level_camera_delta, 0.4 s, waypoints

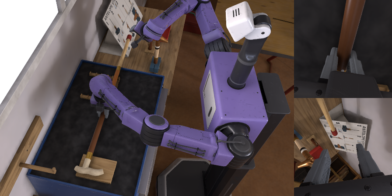R 10 1001 1147, -34 68 65, -79 -58 19, 50. L -134 1202 808, -1 100 -2, -98 0 19, 22. Base. Camera 1237, 5 80 60, 100 -6 0

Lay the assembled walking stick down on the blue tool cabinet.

R501500499500501500500 L500510500501500500478 B500500500
